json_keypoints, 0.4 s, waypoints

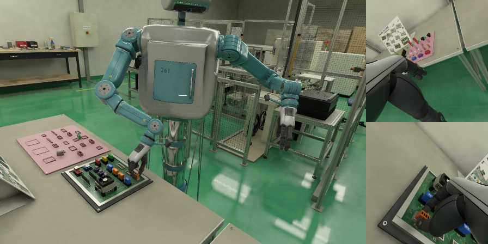R 375 -85 27, 5 -3 -100, 84 -54 6, 6, tips 14 33 123, 15 62 125, 7 45 62. L 256 491 229, 0 0 -100, -100 0 0, 96, tips 15 12 123, 21 -106 124, 4 -106 125. Base. Camera 1145 243 622, -91 -16 -38, -20 98 6
{"right": {"points": [368.4, -81.3, 146.8, 363.7, -77.7, 26.3, 385.4, -91.5, 27.8], "thumb": [14.4, 32.8, 123.4], "index": [15.4, 62.3, 124.7], "middle": [6.7, 44.8, 62.4]}, "left": {"points": [256.2, 491.5, 349.4, 198.2, 491.5, 229.4, 314.2, 491.4, 229.3], "thumb": [15.2, 12.0, 123.1], "index": [21.2, -105.6, 124.2], "middle": [4.1, -106.2, 125.3]}, "base": [0.0, 0.0, 0.000]}

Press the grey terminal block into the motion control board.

{"right": {"points": [368.3, -83.2, 157.8, 362.9, -79.2, 37.2, 385.8, -94.0, 38.8], "thumb": [15.4, 30.8, 124.4], "index": [14.9, 63.1, 124.5], "middle": [6.7, 43.7, 68.2]}, "left": {"points": [256.2, 491.6, 349.3, 198.2, 491.5, 229.3, 314.2, 491.3, 229.3]}}
